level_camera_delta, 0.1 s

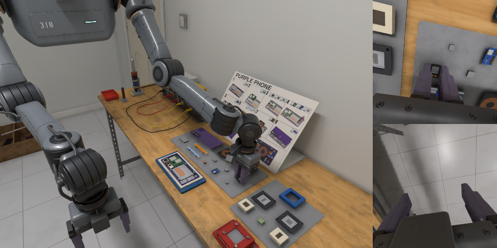R -198 504 318, 0 100 0, -85 0 -53, 94. L 192 574 585, 0 100 0, -57 0 82, 17. Base. Camera 603, 0 52 86, 100 1 0

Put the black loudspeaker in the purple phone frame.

R500500500 L483487500500500500496 B500500500
